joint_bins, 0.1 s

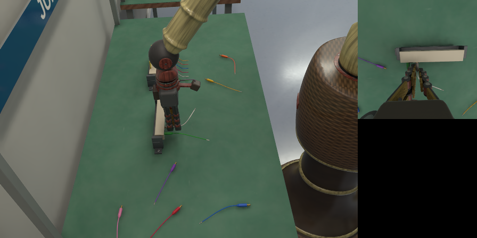R joints -23 32 29 82 0 38 8, 593 243 60, -2 -1 -100, 26 -97 0, 8. Torso joints 251. Base. Camera 336 948 879, 22 -65 -73, -97 -25 -7

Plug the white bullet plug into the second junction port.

128 128 128 127 128 128 128 0 128 128 128 128
